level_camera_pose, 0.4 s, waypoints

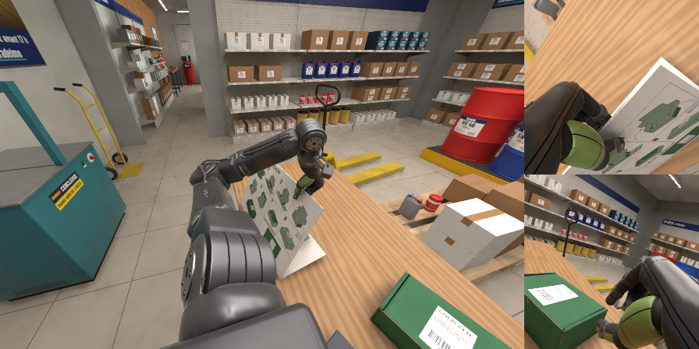R 468 441 -94, -6 73 68, 38 -62 69, 10, tips 15 29 125, 15 65 125, 7 43 74, -10 40 66, -22 39 59. L 118 388 462, -48 88 7, -85 -44 -28, 0, tips 15 -39 123, 20 -51 126, 3 -50 125, -12 -49 122, -26 -48 108. Base. Head 74 33. Camera 1440, 0 55 84, 100 0 0
R617610227494573568538438569010t500500500i500500500m500500500r500500500l500500500 L529597365452588507415456472000t500500500i500500500m500500500r500500500l500500500 B500500500 E500500

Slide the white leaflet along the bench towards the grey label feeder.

R617610227494573569538438569010i500501499l500500499 L539597347452587508414455474000t505465480i499522489m502508495r501506497
